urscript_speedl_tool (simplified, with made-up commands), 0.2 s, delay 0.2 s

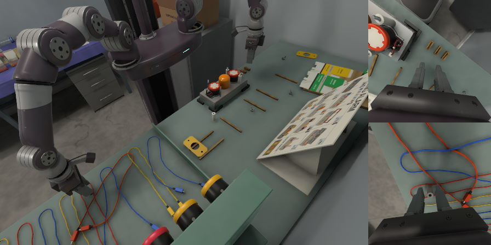R -421 575 234, 0 100 0, 63 0 -78, 29. L 267 517 829, 0 100 0, 44 0 90, 26. Base. Camera 618, -10 75 65, 99 13 0

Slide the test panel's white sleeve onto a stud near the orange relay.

right: speedl(in_tool([0.000, 0.000, 0.003, 0.00, 0.00, 0.00]), a=5)
right: rq_move(176)
left: speedl(in_tool([0.000, 0.000, 0.000, 0.00, 0.00, 0.00]), a=5)
left: rq_move(183)
set_base([0.000, 0.000, 0.00])
